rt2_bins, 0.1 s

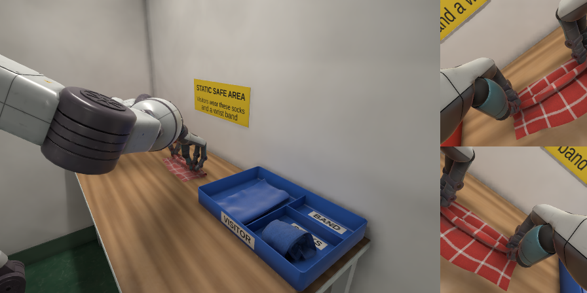R 743 -100 44, 0 0 -100, 100 6 0, 0, tips 22 48 153, 32 64 155, 5 58 153. L 749 86 48, 0 0 -100, -100 9 0, 0, tips 20 -50 153, 30 -59 154, 5 -62 154. Base. Camera 294 -886 477, 56 75 -36, 80 -59 1

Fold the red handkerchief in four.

0 130 128 128 128 128 128 255 128 128 128 128 128 128 128 128 128 130 128 128 128 129 126 255 128 128 128 128 128 128 128 128 128 128 128 128
